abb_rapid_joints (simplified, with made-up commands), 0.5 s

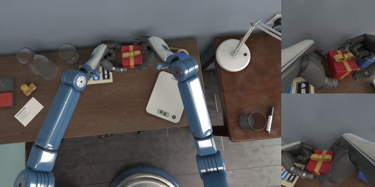R joints 36 13 -9 80 41 -63 30, 932 -153 68, 11 68 -73, 99 -15 2, 69, tips 22 5 177, 21 129 178, 9 63 99, -14 58 87, -31 56 80. L joints 56 15 -57 57 79 -36 27, 943 -82 26, -10 -75 -66, -99 14 0, 54, tips 21 -16 177, 22 -119 178, 9 -63 89, -14 -61 79, -31 -59 72. Torso joints 346. Camera 587 -93 1069, 16 -4 -99, -22 -98 0
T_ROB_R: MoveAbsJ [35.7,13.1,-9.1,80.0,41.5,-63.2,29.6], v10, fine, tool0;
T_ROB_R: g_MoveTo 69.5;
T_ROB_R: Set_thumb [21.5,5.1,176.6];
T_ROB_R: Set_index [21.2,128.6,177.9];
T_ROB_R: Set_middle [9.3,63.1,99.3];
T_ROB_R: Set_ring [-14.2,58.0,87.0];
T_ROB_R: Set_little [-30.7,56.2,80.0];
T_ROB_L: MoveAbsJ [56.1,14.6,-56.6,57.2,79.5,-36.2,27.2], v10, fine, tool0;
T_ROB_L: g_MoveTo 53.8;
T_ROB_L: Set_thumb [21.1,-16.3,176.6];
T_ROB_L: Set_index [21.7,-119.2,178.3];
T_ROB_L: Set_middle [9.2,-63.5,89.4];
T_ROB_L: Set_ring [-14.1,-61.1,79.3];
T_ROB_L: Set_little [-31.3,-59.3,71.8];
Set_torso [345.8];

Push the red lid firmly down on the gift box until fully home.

T_ROB_R: MoveAbsJ [37.3,13.2,-9.3,81.8,40.8,-65.9,31.8], v80, fine, tool0;
T_ROB_R: g_MoveTo 62.1;
T_ROB_R: Set_thumb [21.5,10.1,176.6];
T_ROB_R: Set_index [21.4,121.7,177.9];
T_ROB_R: Set_middle [8.3,62.1,105.3];
T_ROB_R: Set_ring [-14.2,57.0,93.0];
T_ROB_R: Set_little [-29.8,55.6,84.0];
T_ROB_L: g_MoveTo 38.8;
T_ROB_L: Set_thumb [21.2,-26.3,175.9];
T_ROB_L: Set_index [22.4,-108.4,178.1];
T_ROB_L: Set_middle [9.3,-63.6,89.4];
T_ROB_L: Set_ring [-14.3,-61.5,79.1];
T_ROB_L: Set_little [-30.6,-59.3,71.8];
